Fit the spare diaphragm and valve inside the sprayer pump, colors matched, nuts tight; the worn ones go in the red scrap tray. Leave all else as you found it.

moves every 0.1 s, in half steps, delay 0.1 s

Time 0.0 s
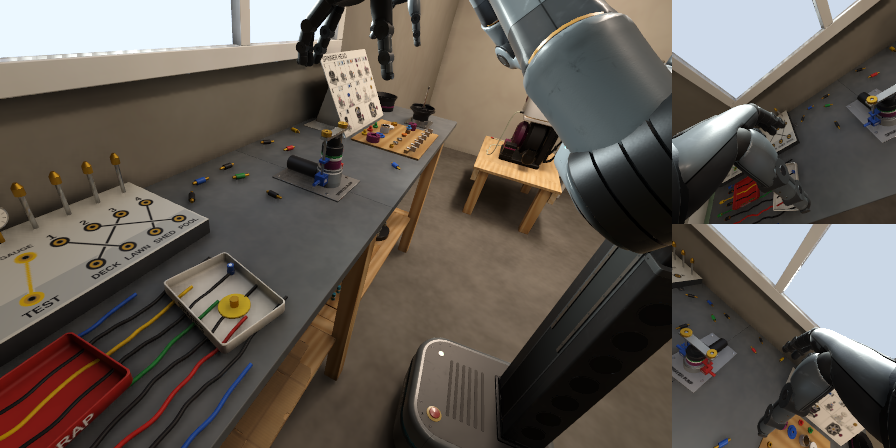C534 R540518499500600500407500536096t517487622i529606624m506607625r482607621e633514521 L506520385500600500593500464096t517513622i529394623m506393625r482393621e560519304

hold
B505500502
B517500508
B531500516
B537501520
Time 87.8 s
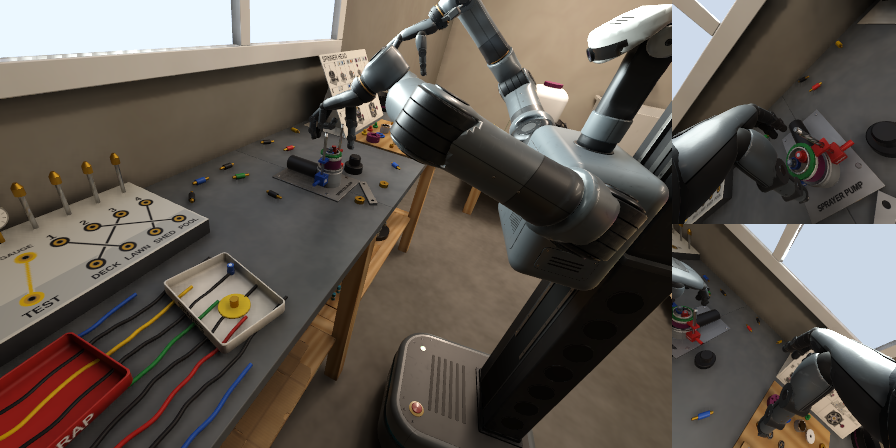C534 R555538520500600500405500531096t517487622i529606623m506607625r482607621e648541526 L506577461494599488590500455086t517505624i528402625m506402625r487460567e536533363

hold
hold
L501518502t500497500i500504500m500505500e501498504
L501536502
L501542502t500497500i500504500
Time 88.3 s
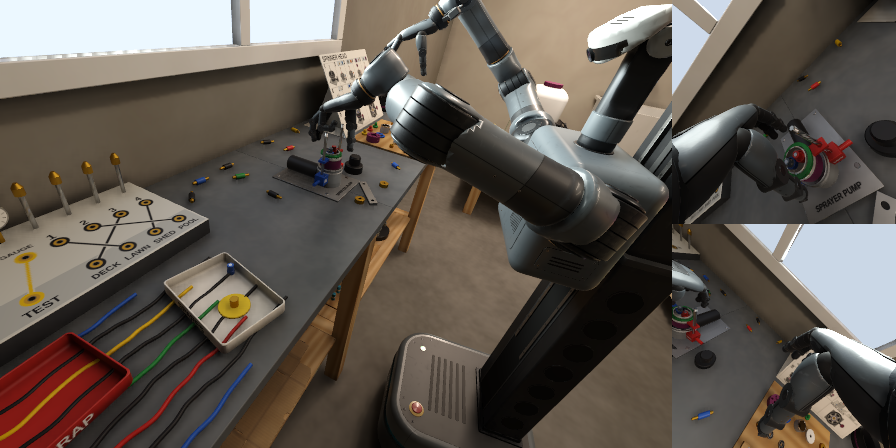C534 R555538520500600500405500531096t517487622i529606623m506607625r482607621e648541526 L506580461494599488590500455080t517502624i528405625m506406625r487460567e536533364

L500544500t500497500i500504500m500505500
L500540500i500504500m500505500
L500532500t500498500i500504500m500505500
L500518500t499498500i500504500m500505500
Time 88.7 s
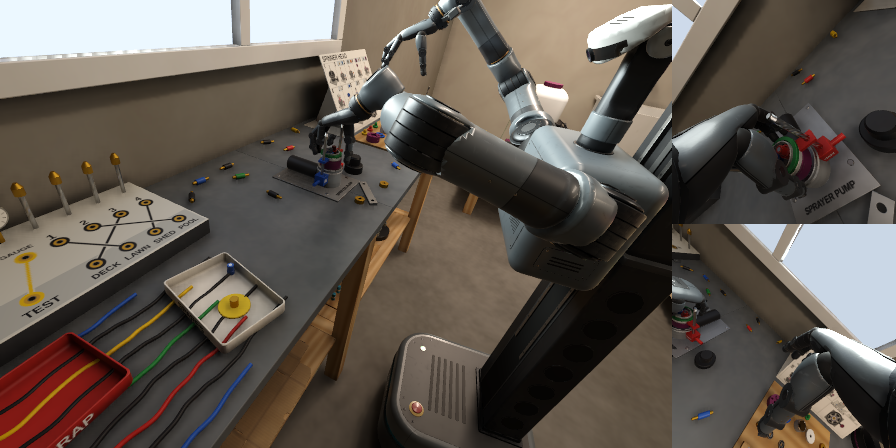C534 R555538520500600500405500531096t517487622i529606623m506607625r482607621e648541526 L506589462494599488590500455072t517499624i528410625m506411625r487460567e535537364

Li500504500m500505500
Lt500498500i500504500m500505500
Li500504500m500505500
Lt500498500i500504500m500505500
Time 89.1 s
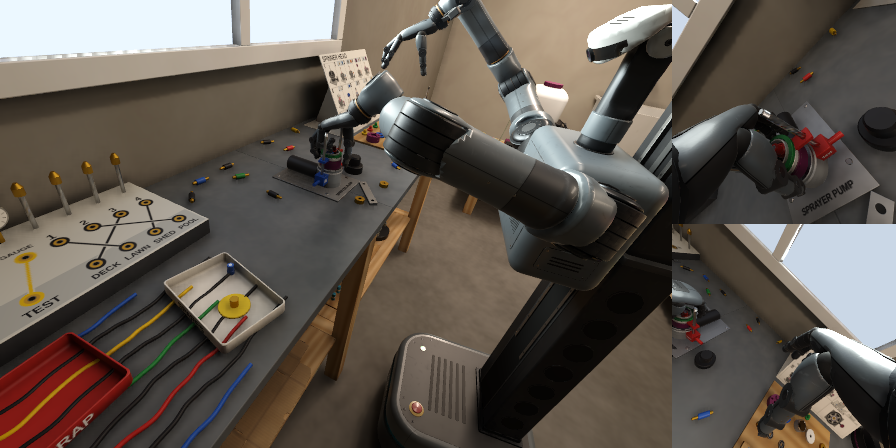C534 R555538520500600500405500531096t517487622i529606623m506607625r482607621e648541526 L506590462494599488590500455065t517497624i527414625m506417625r487460567e535538364

Li500504500m500505500
Li500505500m500505500
Lt500498500i500505500m500505500
Li500505500m500506500
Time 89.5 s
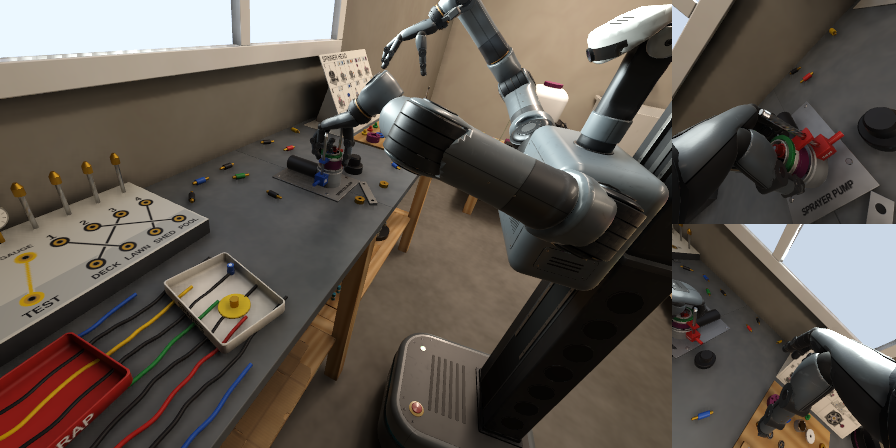C534 R555538520500600500405500531096t517487622i529606623m506607625r482607621e648541526 L506590462494599488590500455058t517495624i527420625m506423625r487460567e535538364

Li500505500m500500499
Lt500498500i500505500
Li499506500
Lt500498499i500501500
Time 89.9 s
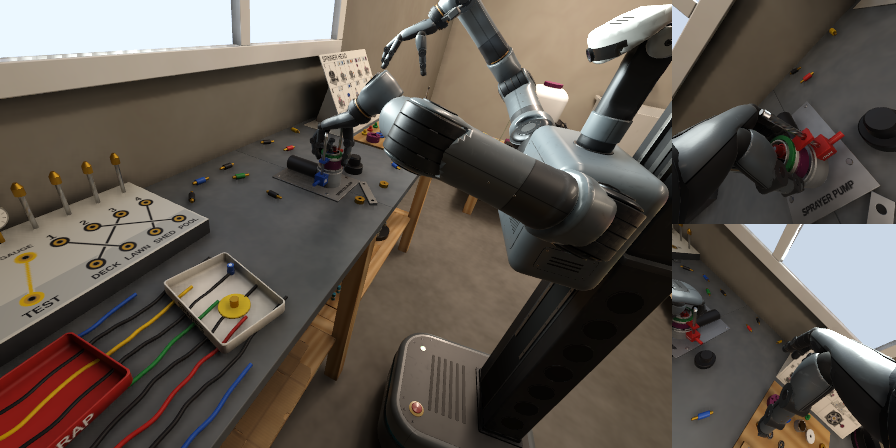C534 R555538520500600500405500531096t517487622i529606623m506607625r482607621e648541526 L506590462494599488590500455054t517494624i526424625m506422624r487460567e535538364

Li500502499m500501500
Lt500492500i500506499m500505500r500500498
Lt501485499i499510498m500508498r500500497
Lt501483499i499510498m500508498
Lt501481499i499513498m500511498r500500497
L501500497r500500497
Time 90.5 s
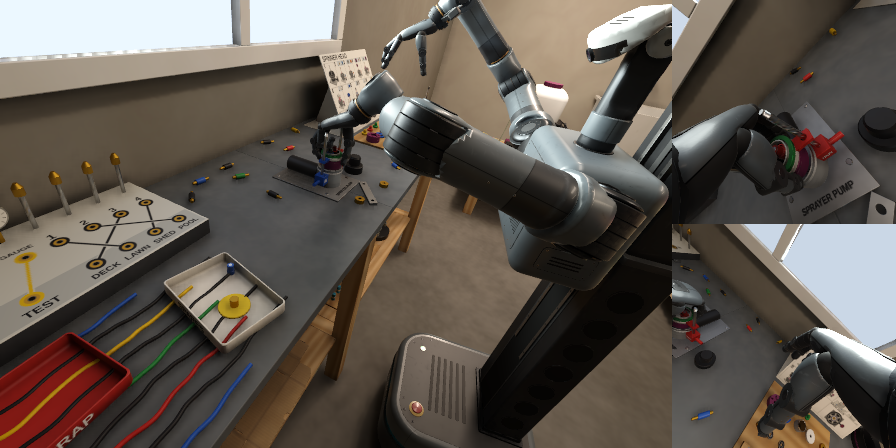C534 R555538520500600500405500531096t517487622i529606623m506607625r482607621e648541526 L506590462494599488590500455051t517492624i526425624m506424624r487460564e535538364

L503500497
Lt501481498r500500497
L503500497497500499500
hold
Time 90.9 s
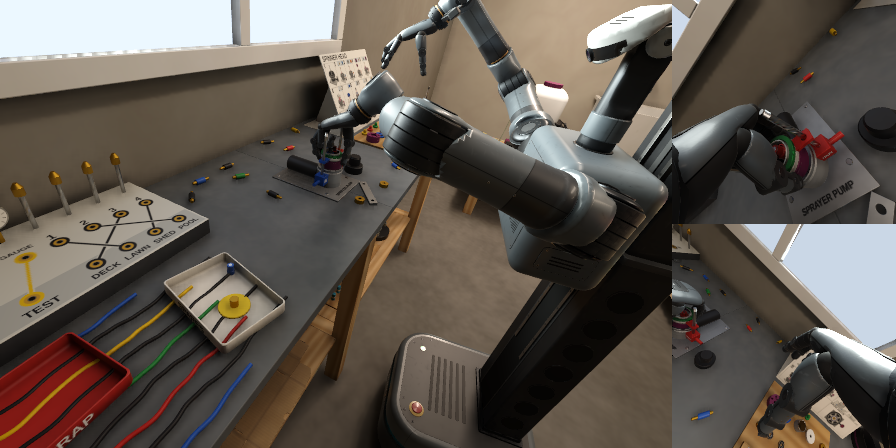C534 R555538520500600500405500531096t517487622i529606623m506607625r482607621e648541526 L506590462493599488590501456050t517491624i526425625m506424625r487460560e535538364

Lm500511497r500499498
L503490497500500500500
L503472497
L502444499r500499498
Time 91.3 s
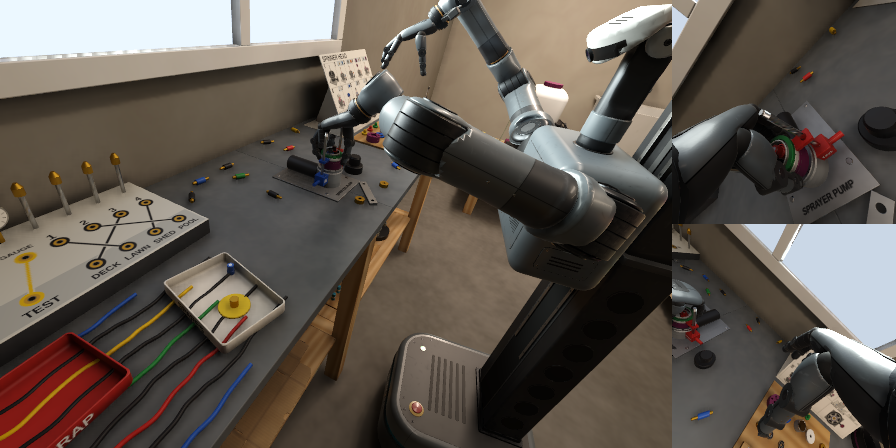C534 R555538520500600500405500531096t517487622i529606623m506607625r482607621e648541526 L506589461494599487590500455050t517491624i526425625m506424625r487459558e535537364

L502420499e513464500
L501404497e515458501
L499398498e516460503
L497408491e514466497
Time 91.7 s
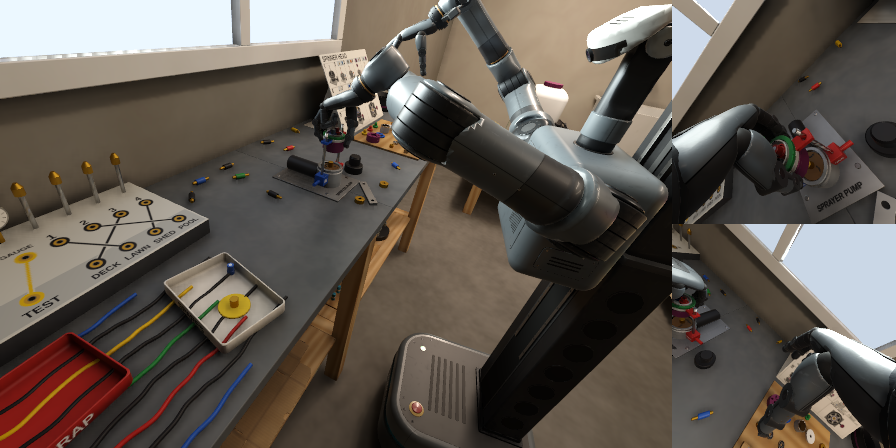C534 R555538520500600500405500531096t517487622i529606623m506607625r482607621e648541526 L506571461494599487590500455050t517492624i526426625m506425625r487458556e538529364

L493426475e509474484
L484452455e504484463
L477478434
L472506419
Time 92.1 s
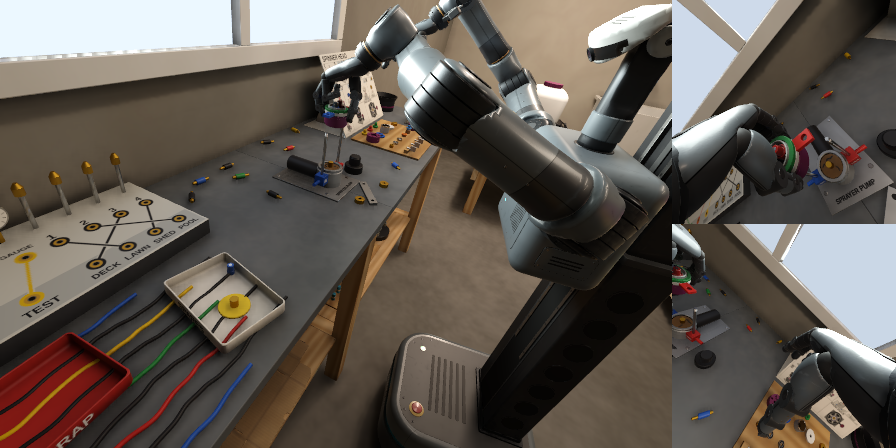C534 R555538520500600500405500531096t517487622i529606623m506607625r482607621e648541526 L504558454494599488589500455050t517492624i526426625m506425625r487458556e539525357

L471530410
L473552414
L476566424e503526423
L480578435e504528433
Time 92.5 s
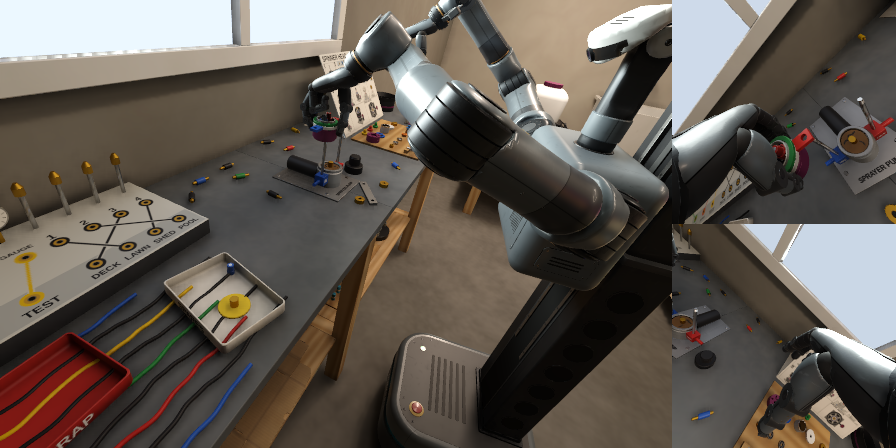C534 R555537520500600500405500531096t517487622i529606623m506607625r482607621e648541526 L498566436494599488589500455050t517492624i526426625m506425625r487458556e538531338

L483588445e503534446
L487594456e500538458
L491596469e498536471
L494586483
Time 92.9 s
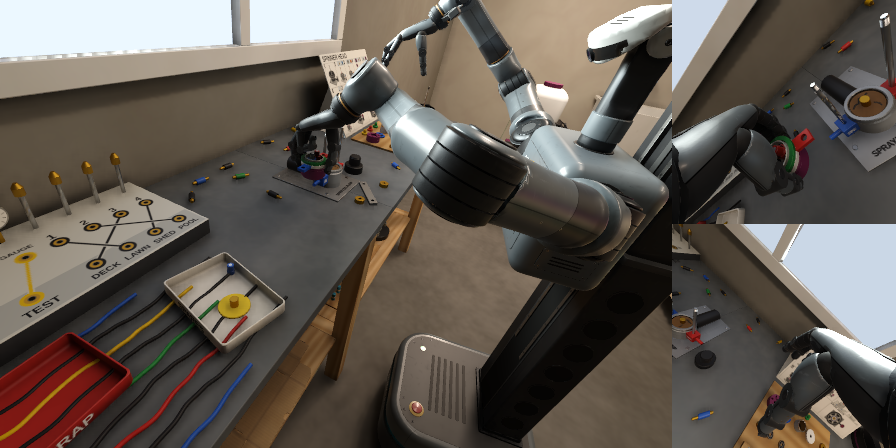C534 R555538520500600500405500531096t517487622i529606623m506607625r482607621e648541526 L494585425494599488590500456050t517492624i526426625m506425625r487458556e538538329

L497570492
L501552497
L502540499
L500526500
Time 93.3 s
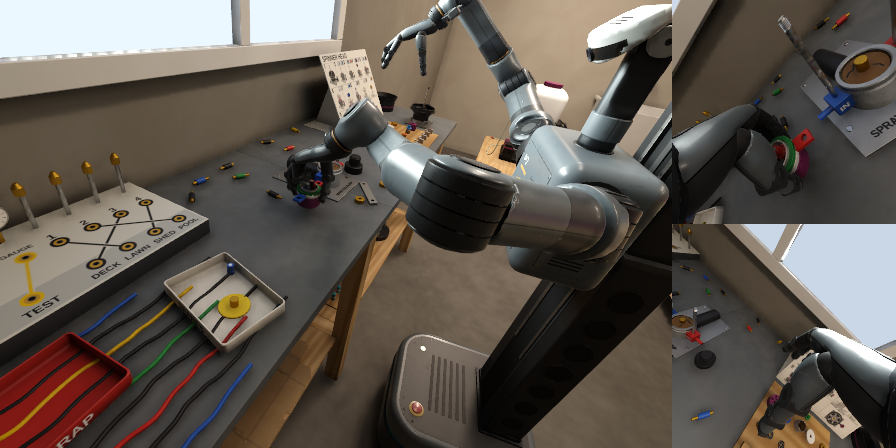C534 R555538520500600500405500531096t517487622i529606623m506607625r482607621e648541526 L494600423494599487590500456050t517492624i526426625m506425625r487458556e537544328

L500518500
L502510499
hold
L500500500
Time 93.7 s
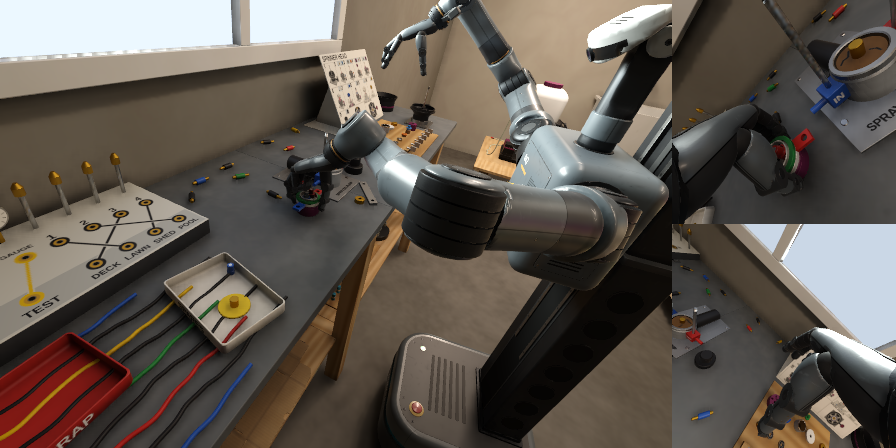C534 R555538520500600500405500531096t517487622i529606623m506607625r482607621e648541526 L494603423494599487590500456050t517492624i526426625m506425625r487458556e537545328

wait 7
Lt501490500i500506499m500505499
Lt500501500i500501500m500501500
Li500499500m500499500
Lt500501500i500498500m500498500
L500500500t500501500i500497500m500497500
L500496500t500502500i500497500m500497500
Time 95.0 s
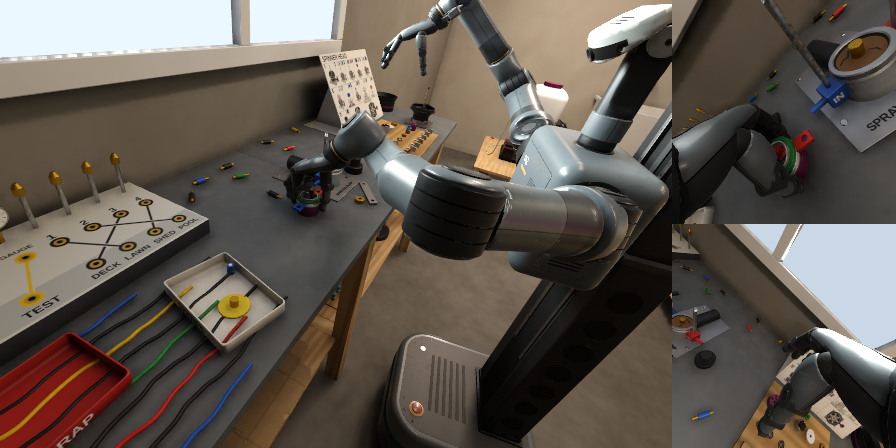C534 R555538520500600500405500531096t517487622i529606623m506607625r482607621e648541526 L494603423494599487590500456056t517496623i526424625m506423625r487458556e537545328

L500482500t500506500i501488500m500488500r500501504
L500464500i501487500r500502506
L500444500t500502500m500491500r500501508e507470502
L501430504t500498500
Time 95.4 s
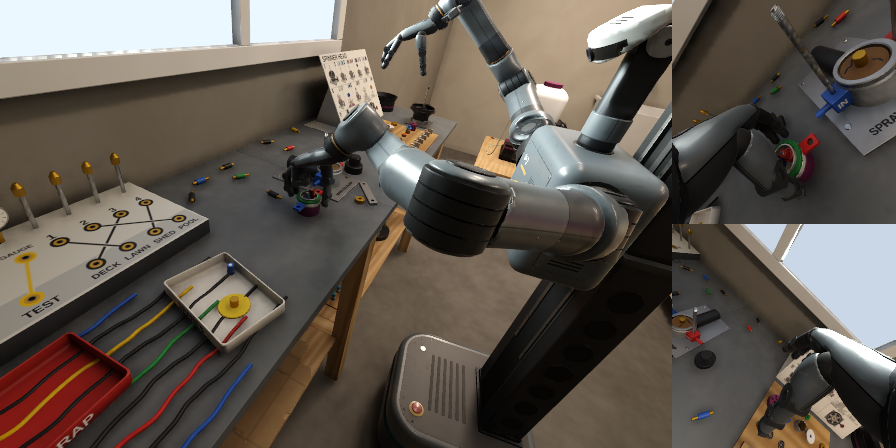C534 R555538520500600500405500531096t517487622i529606623m506607625r482607621e648541526 L494596423494599487590500455073t517501623i527412625m506412625r487460562e538542328

L507428519t500495500i500499500r500500504
L512434536
L518442559
L527452579r500500501e489474572
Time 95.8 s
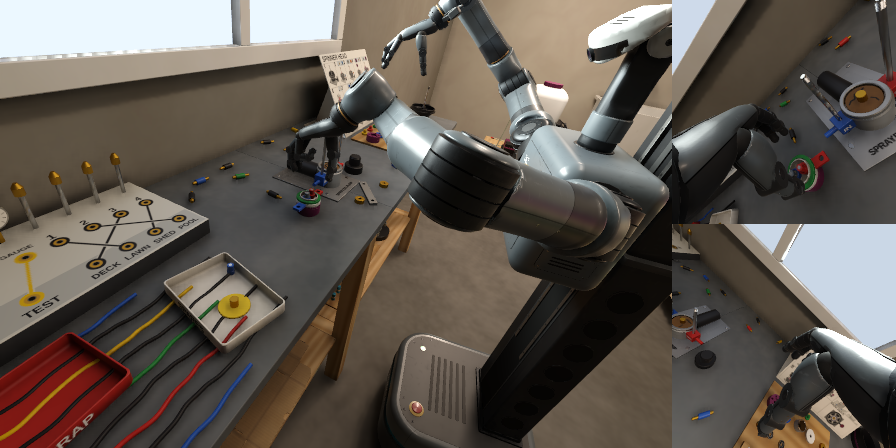C534 R555537520500600500405500531096t517487622i529606623m506607625r482607621e648541526 L496582431494599488590500456069t517496623i527411625m506411625r487460566e537536335

L531464591e491476584
L533474595e494484587
L532490593e496494588
L531504584e501498582
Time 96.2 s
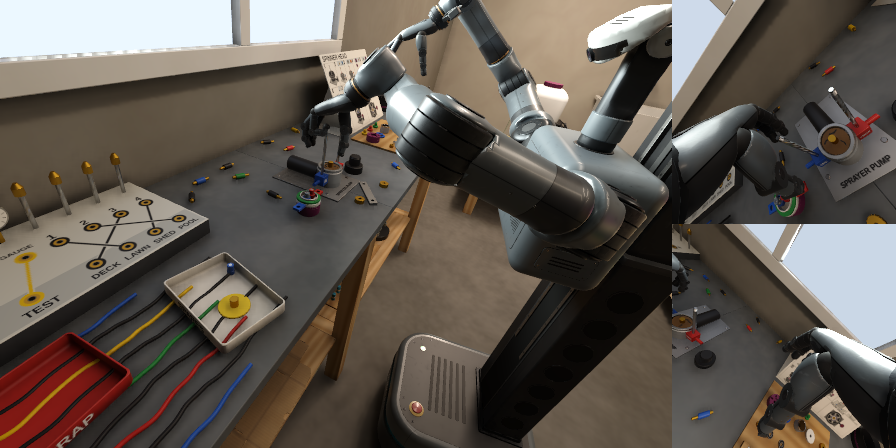C534 R555538520500600500405500531096t517487622i529606623m506607625r482607621e648541526 L503576451494599487590500456069t517496623i527411625m506411625r487460567e535533354

L525522566
L515534543
L507536521
L502528506
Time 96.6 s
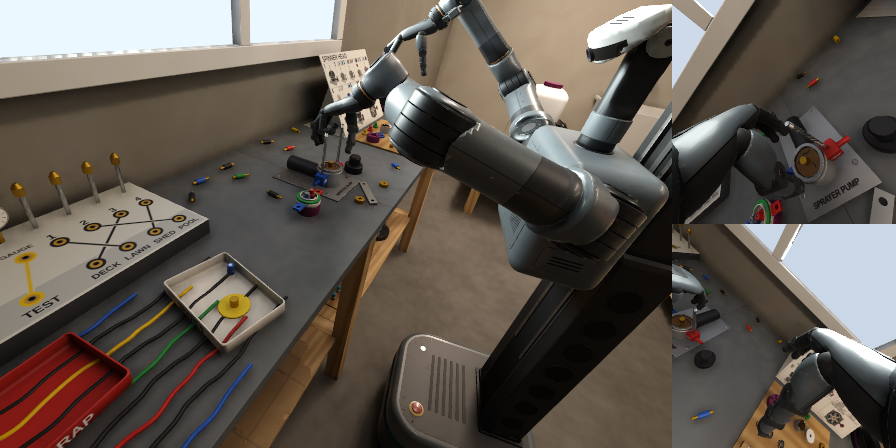C534 R555538520500600500405500531096t517487622i529606623m506607625r482607621e648541526 L507582462494599487590500456069t517496623i527411625m506411625r487460567e535535364

L501516497
L499506498
hold
hold
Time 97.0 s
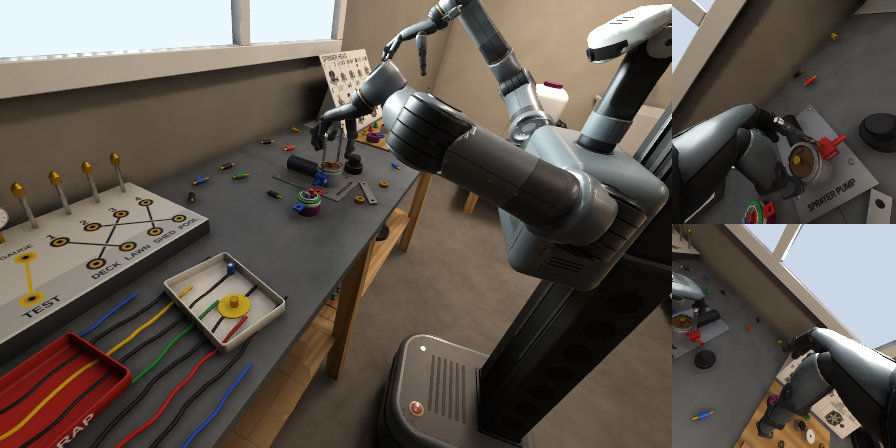C534 R555538520500600500405500531096t517487622i529606623m506607625r482607621e648541526 L507584461494599487590500456069t517496623i527411625m506411625r487460567e535536364

hold
L499506498t500494500i500504500m500506500
L499514498t500488500i499509500m500511500
L497518499t500488500i499510500m500512500
L497518499t500489500i499510500m500512500
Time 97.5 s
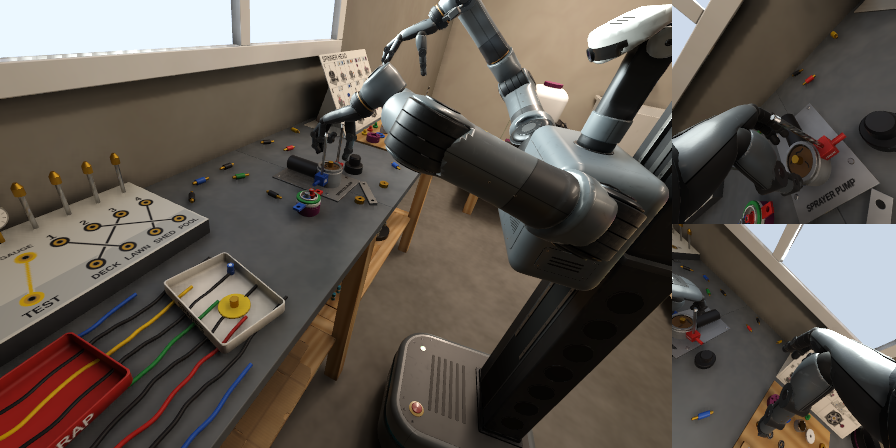C534 R555538520500600500405500531096t517487622i529606623m506607625r482607621e648541526 L507587461494599487590500456051t517487624i527418625m506420625r487460567e535537364

L497516499t500490500i499512500m500512500
L497514499t500491500i499513500m500511500
L500514500t500491500i499507500m500506500
L500512500t500502500m500501500
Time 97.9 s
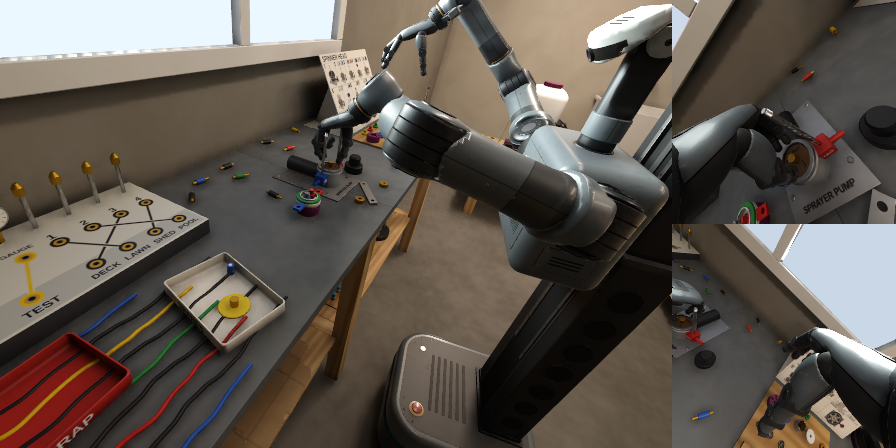C534 R555538520500600500405500531096t517487622i529606623m506607625r482607621e648541526 L506590461494599487590500456027t517476624i525432625m506433625r487460567e534539364

L500510500t501496499i500504499m500504499r500500499
L500508500t500499500i500503500m500502500r500501500
Li500503499m500502499r500501500
L499502498t500491498i500505498m500504498r500500498
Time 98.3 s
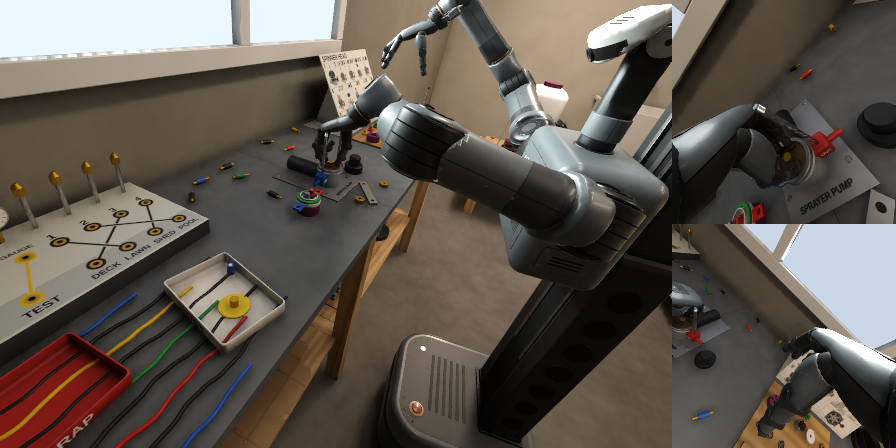C534 R555538520500600500405500531096t517487622i529606623m506607625r482607621e648541526 L506592461494599487590500456023t517474623i525435625m506435624r487460567e534540364

Lt500499500i500501500m500499500r500499500
Lt501494499i500502500m500502500r500499499
L502500499t500502501i500497501m500498501r500500501
Lr500500501
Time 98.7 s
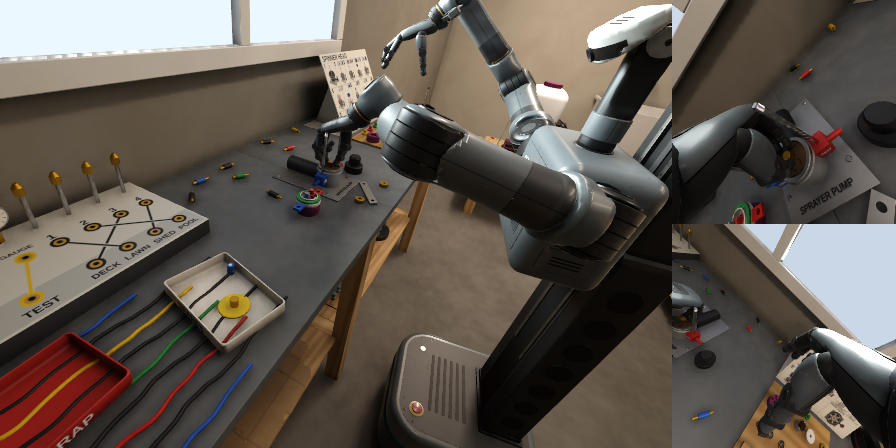C534 R555538520500600500405500531096t517487622i529606623m506607625r482607621e648541526 L506592461494599487590500456016t517469623i525437624m506437624r487460566e534540364

L500500500t500501501i500501501m500501501
Lt500496500i500504500m500504500
Li500505500m500505500
Lt500495500i499506500m500505500
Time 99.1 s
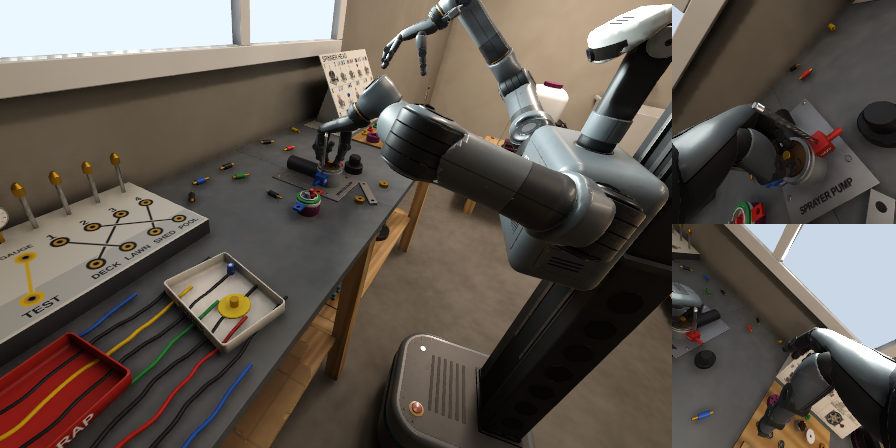C534 R555538520500600500405500531096t517487622i529606623m506607625r482607621e648541526 L506592461494599487590500456013t517468623i525439625m506439624r487460567e534540364

Lt500501500i500505500m500505500
Li499506500m500505500
Li500502500m500505500
Lm500505500
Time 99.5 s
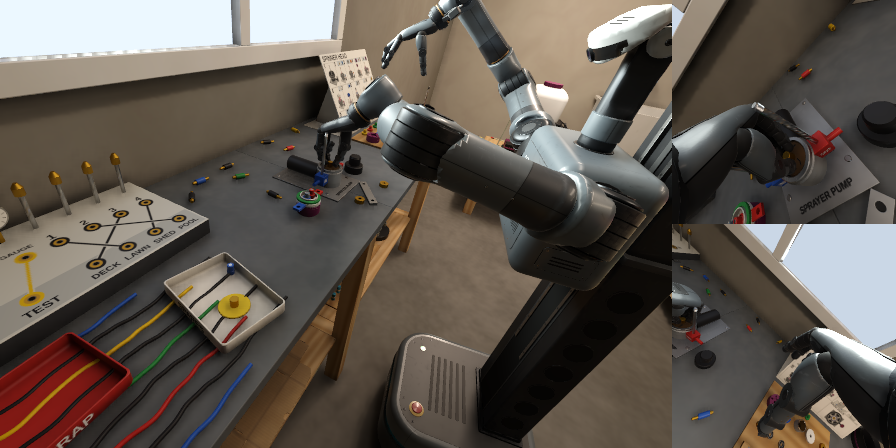C534 R555538520500600500405500531096t517487622i529606623m506607625r482607621e648541526 L506592461494599487590500456009t517470624i524444625m506445625r487460567e534540364

Lt500495499i500503499m500501499
Lt501490498i500505498m500501498r500500497
Lt501489497
Li500505499m500503499r500500497
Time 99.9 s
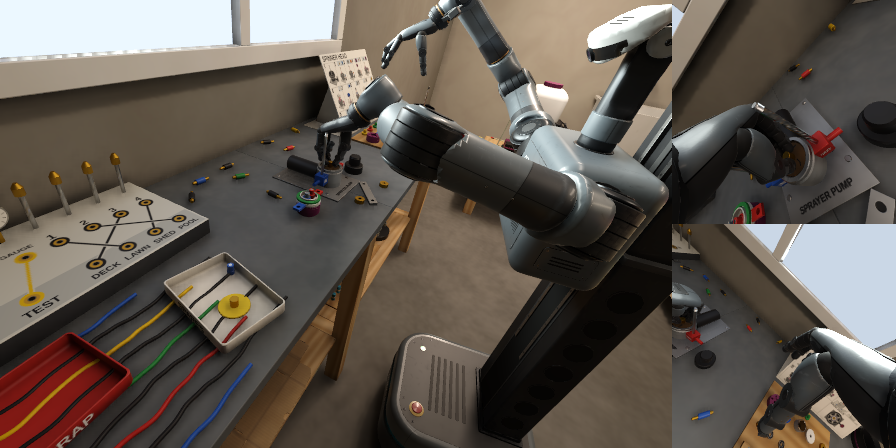C534 R555538520500600500405500531096t517487622i529606623m506607625r482607621e648541526 L506592461494599487590500456006t517467623i524444625m506446624r487460564e534540364

Lt501492498i500506498m500503499r500500497
Lr500500497
Lr500500497
L500496500
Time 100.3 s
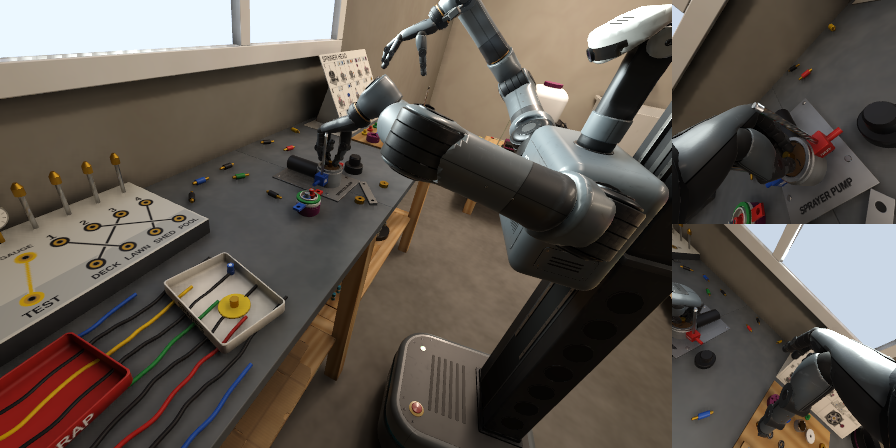C534 R555538520500600500405500531096t517487622i529606623m506607625r482607621e648541526 L506592461494599487590500456006t516467623i524444625m506446624r487460561e534540364

L500480500r500500497
L500458500e506478498
L500432500e510466499
L500410500r500499498e513462500
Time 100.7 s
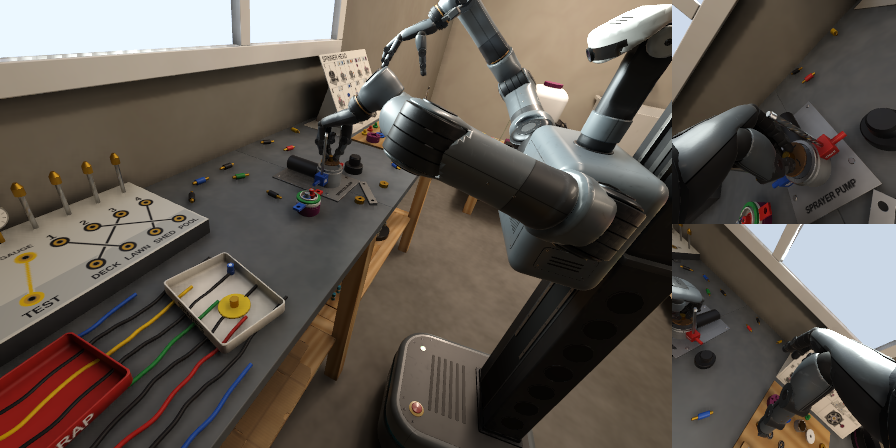C534 R555538520500600500405500531096t517487622i529606623m506607625r482607621e648541526 L506583461494599487590500455006t516467623i524444625m506446624r487460558e535536364

L496398495500498500500e515460499
L494394489500496500500e516458499
L486398473500494500500r500498499e515462488
L478408455500492500500e512466475
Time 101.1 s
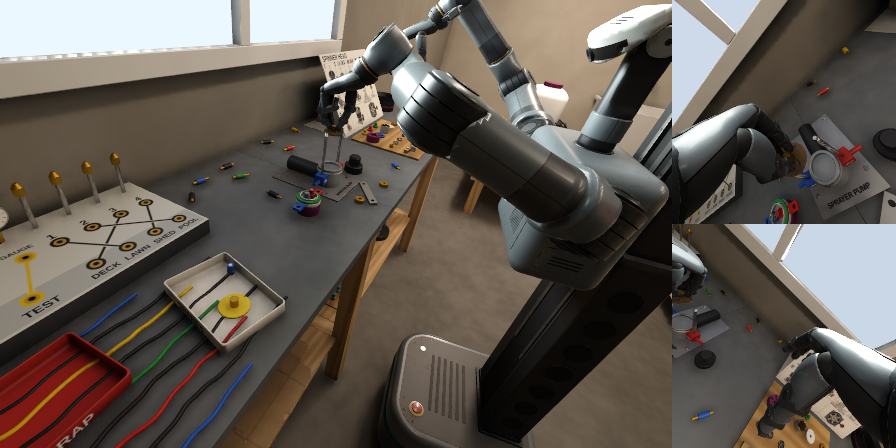C534 R555538520500600500405500531096t517487622i529606623m506607625r482607621e648541526 L505561458494599488591500458006t516467623i524444625m506446624r487458557e538527363

L468426433500492500500
L461446416500490500500
L455466406498490501500
L452480404498490501500
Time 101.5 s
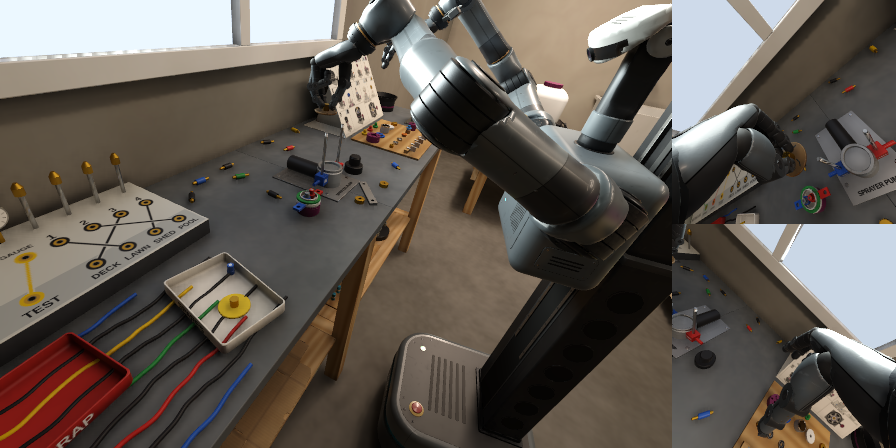C534 R555538520500600500405500531096t517487622i529606623m506607625r482607621e649541526 L497549441495599487593500464006t516467623i524444625m506446624r486457556e539524351

L453492402500488500500e508502430
L453500402500486500500e512504430
L453506402500486500500e511510435
L453512402497486499500e513514439
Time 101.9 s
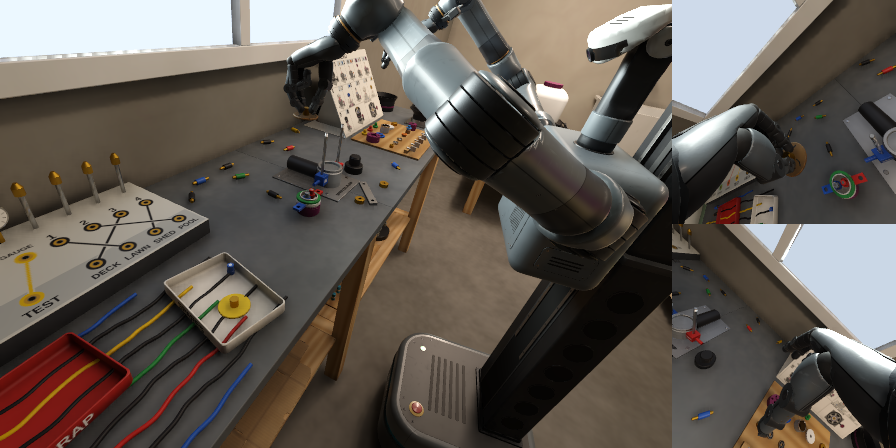C534 R555538520500600500405500531096t517487622i529606623m506607625r482607621e648541526 L487548420496599487596500473006t516467623i524444625m506446624r486457556e541525335

L453518402497486499500e515514440
L454520404500486500500
L454522404500486500500
L454524404498486501500
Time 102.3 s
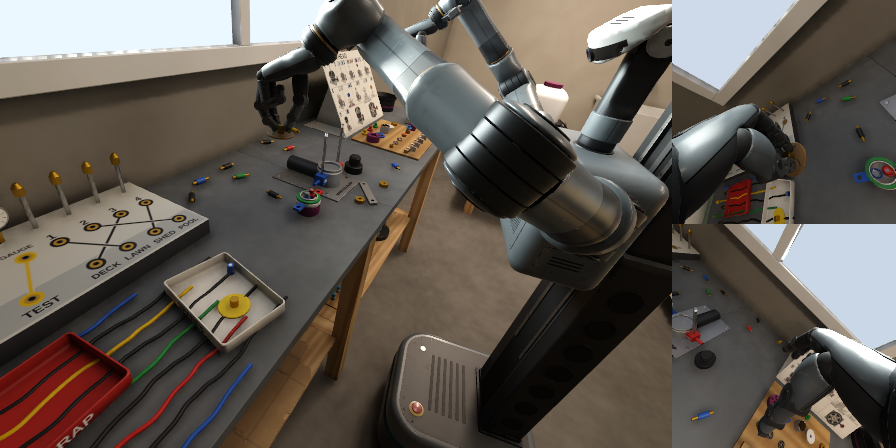C534 R555538520500600500405500531096t517487622i529606623m506607625r482607621e648541526 L476552398498599487599500484006t516467623i524444625m506446624r486457556e545529323

L455528406498486501500
L455530407500486500500e520512459
L457532405500486500500
L457532405500484500500
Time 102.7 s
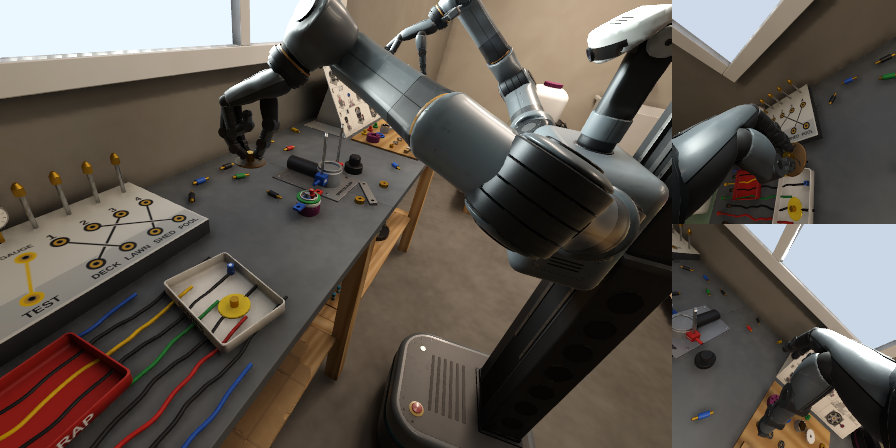C534 R555538520500600500405500531096t517487622i529606623m506607625r482607621e649541526 L467559377500599486600500494006t516467623i524444625m506446624r486457556e549532314

L455534407500484500500
L455536407498486501500
L455536407499486503500t502492498
L457538407501486502500e509508484
